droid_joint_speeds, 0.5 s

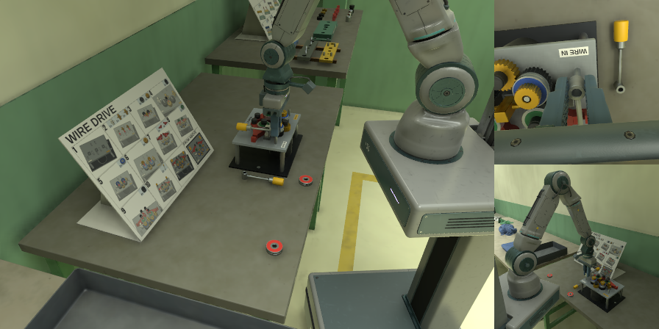R joints 22 28 -6 129 6 24 -12, 400 -172 135, -1 0 -100, 35 94 0, 16. Torso joints 594. Base. Camera 512 746 677, -3 -81 -58, -100 4 -1

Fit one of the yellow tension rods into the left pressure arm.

[0.01, 0.05, 0.01, 0.00, 0.01, -0.05, 0.00, 1.00, 0.000, 0.000, 0.000, 0.000]
